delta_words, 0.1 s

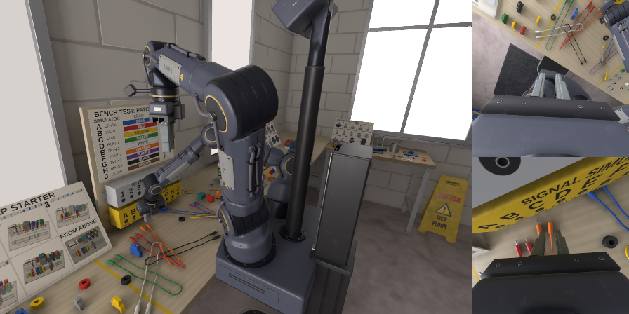R -375 622 917, -25 93 28, 74 0 67, 20. L -176 179 604, 0 100 0, 7 0 100, 20. Base. Camera 679, 1 32 95, 100 -4 0

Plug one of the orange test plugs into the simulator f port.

R left 2 down 18 away 2 tipaway 1 tipleft 1 L right 0 B500500500
